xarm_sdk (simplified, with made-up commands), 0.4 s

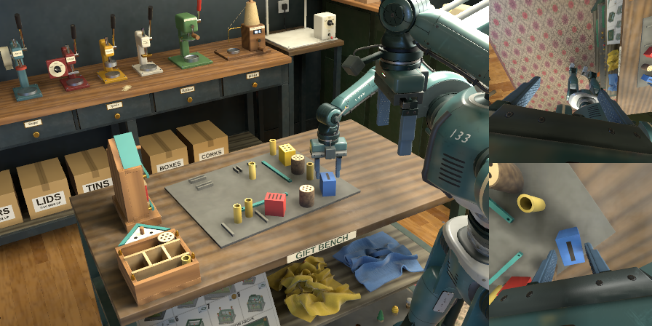R 296 -434 76, -1 0 -100, -100 3 1, 54. L 328 228 535, 0 0 -100, 0 -100 0, 110. Base. Camera 618 1037 935, -3 -88 -48, -100 6 -5
right.set_servo_cartesian([295.7, -433.7, 76.3, 179.7, 0.2, -91.6])
right.set_gripper_position(415)
left.set_servo_cartesian([327.7, 227.9, 535.3, 180.0, 0.0, 0.0])
left.set_gripper_position(850)
base.move(0.0, 0.0, 0.0)

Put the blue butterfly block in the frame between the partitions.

right.set_servo_cartesian([295.7, -433.7, 72.3, 180.0, 0.1, -91.3])
right.set_gripper_position(106)
left.set_servo_cartesian([327.2, 228.1, 535.4, 180.0, 0.0, 0.0])
base.move(0.1, 0.0, 0.0)
